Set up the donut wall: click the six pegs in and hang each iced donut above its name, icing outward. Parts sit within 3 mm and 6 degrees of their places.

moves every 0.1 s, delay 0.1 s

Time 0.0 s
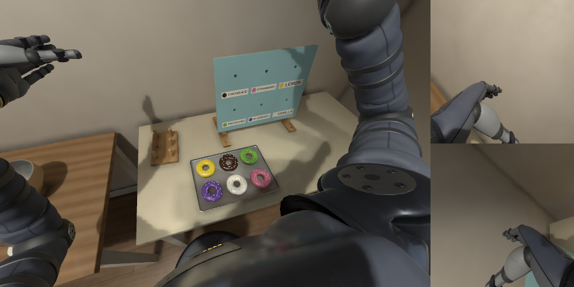C553 R547513372454501589589503546096t515488623i521606624m504606625r487607622l472604602e602569317 L421534330554513583584497446096t515512623i521394624m504394625r487393622l472396602e402605256 E474553

hold
B500500497
B500500488
B500500475
R502500500 B500500463
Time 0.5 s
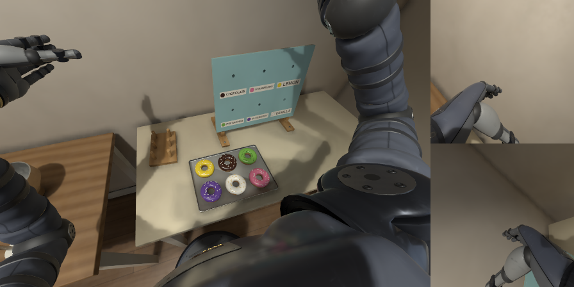C553 R547513372454501589589503546096t515488623i521606624m504606625r487607622l472604602e603569317 L421534330554513583584497446096t515512623i521394624m504394625r487393622l472396602e403605256 E474553

R503500500 B500500453
L502500501 B500500444
R501500499 B500500436
L501499500 B500500430
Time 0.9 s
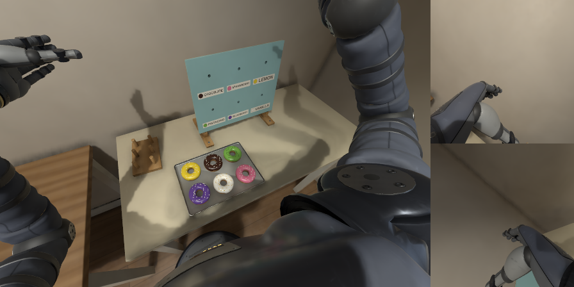C553 R548513372454501589589503546096t515488623i521606624m504606625r487607622l472604602e600569319 L421535330554513583584497446096t515512623i521394624m504394625r487393622l472396602e402605253 E474553

R501500499 B500500425
B500500423
L501500500 B500500423
B500500424
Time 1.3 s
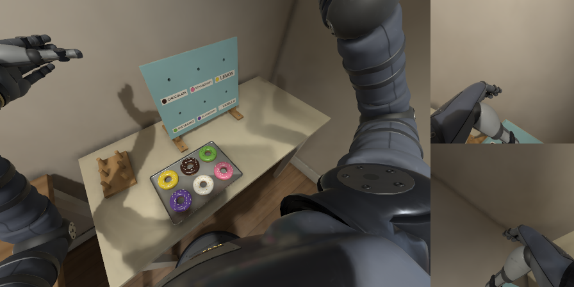C553 R548513372454501589589503546096t515488623i521606624m504606625r487607622l472604602e600569319 L421534330554513583584497446096t515512623i521394624m504394625r487393622l472396602e401605253 E474553

B500500427
B500500433
B500500440
L499500499 B500500449
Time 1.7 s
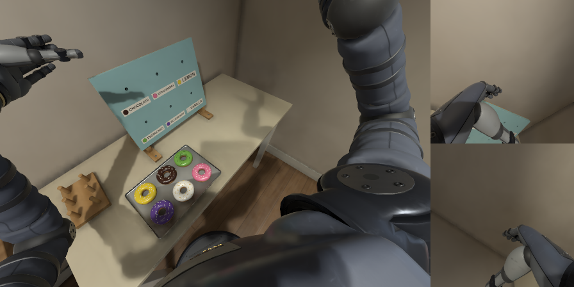C553 R548513372454501589589503546096t515488623i521606624m504606625r487607622l472604602e601569319 L421534331554513583584497446096t515512623i521394624m504394625r487393622l472396602e402605254 E474553

B500500459
R498500500 L498500499 B500500470
L498500499 B500500481
R498499500 L498500499
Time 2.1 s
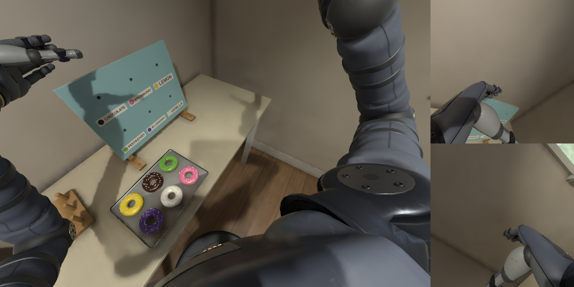C553 R548514372454501589589503546096t515488623i521606624m504606625r487607622l472604602e602569318 L421534330554513583584497446096t515512623i521394624m504394625r487393622l472396602e402605255 E474553

R498499500
hold
hold
hold
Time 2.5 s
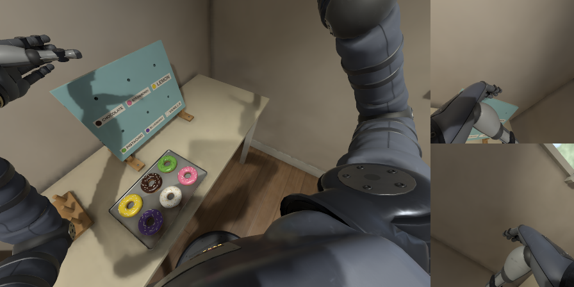C553 R547513372454501589589503546096t515488623i521606624m504606625r487607622l472604602e603569317 L421534330554513583584497446096t515512623i521394624m504394625r487393622l472396602e403605256 E474553

hold
R500502500 L500502500
R500508500e500508500 L500508500e500508500
R500516500e500517500 L500516500e500517500
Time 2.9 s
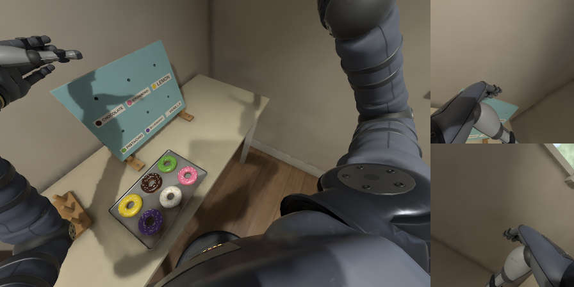C553 R547514372454501589589503546096t515488623i521606624m504606625r487607622l472604602e603569317 L421535330554513583584497446096t515512623i521394624m504394625r487393622l472396602e403605256 E474553

R500523500e501522499 L500523500e501523498
R500525500e502522497 L500525500e501524497
R500523499e501522499 L500523500e501523498
R500519499e500520500 L500520499e500520500
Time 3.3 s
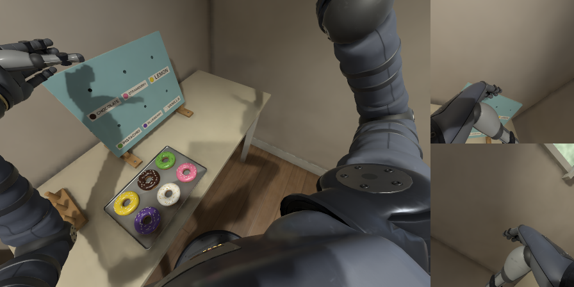C553 R547515372454501589589503546096t515488623i521606624m504606625r487607622l472604602e603569316 L421536330554513583584497446096t515512623i521394624m504394625r487393622l472396602e403605255 E474553

R500519500e500519500 L500519500e500519501
R500520501e500520500 L499520500e500520500
R500520500e499520501 L500519500e500519501
R500517500e499519502 L500517500e499518502
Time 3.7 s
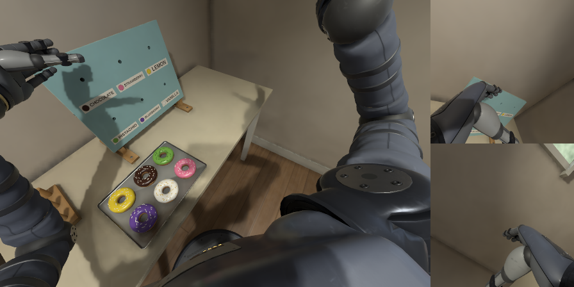C553 R547515372454501589589503546096t515488623i521606624m504606625r487607622l472604602e603569316 L421536330554513583584497446096t515512623i521394624m504394625r487393622l472396602e403606255 E474553

R500512500e497516504 L500512500e498513505
hold
R500501499 L500501500
R500500499
